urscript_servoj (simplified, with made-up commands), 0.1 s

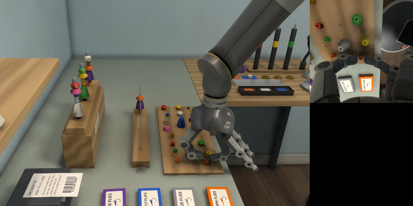R joints -64 40 -49 132 49 39 128, 423 134 18, 0 0 -100, -98 -18 0, 15, tips 0 -22 157, 30 122 160, 0 17 158, -30 122 159. Torso joints 734. Camera 370 827 538, 26 -85 -45, -95 -30 2
servoj([-1.1224, 0.6987, -0.8499, 2.3059, 0.8576, 0.6887, 2.2361])
rq_move(229)
set_thumb([0.000, -0.022, 0.157])
set_index([0.030, 0.122, 0.160])
set_middle([0.000, 0.017, 0.158])
set_ring([-0.030, 0.122, 0.159])
set_torso([0.734])

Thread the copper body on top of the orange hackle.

servoj([-1.1171, 0.7026, -0.8427, 2.3047, 0.8683, 0.6841, 2.2300])
rq_move(222)
set_index([0.030, 0.125, 0.156])
set_middle([0.000, 0.021, 0.160])
set_ring([-0.030, 0.125, 0.156])
